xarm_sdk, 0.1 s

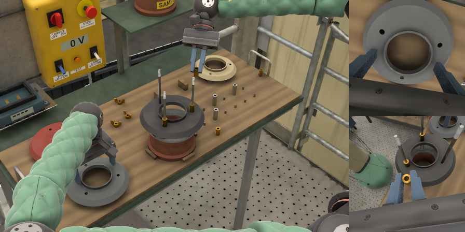R 759 -21 261, -45 57 -69, 78 62 -1, 14. L 745 382 75, 0 0 -100, 0 100 0, 110. Base. Camera -57 746 1043, 58 -48 -66, -63 -78 1
right.set_servo_cartesian([759.2, -20.6, 261.1, -179.5, -46.6, 128.0])
right.set_gripper_position(110)
left.set_servo_cartesian([745.1, 382.1, 75.4, -179.9, 0.0, -180.0])
left.set_gripper_position(850)
base.move(0.0, 0.0, 0.0)

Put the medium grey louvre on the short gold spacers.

right.set_servo_cartesian([775.7, 22.8, 287.5, -179.4, -46.6, 130.4])
right.set_gripper_position(0)
left.set_servo_cartesian([745.0, 382.1, 74.9, -179.9, 0.0, -180.0])
